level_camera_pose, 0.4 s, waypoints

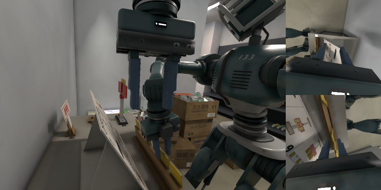R 82 261 373, 20 98 7, 91 -21 36, 26. L 17 51 201, 3 99 -11, -97 0 -25, 44. Base. Camera 377, 1 20 98, 100 -7 0
R521565343520598507591479536026 L504513300503599489403500475044 B500500500

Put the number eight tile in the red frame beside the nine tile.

R521568343520598506591479536026
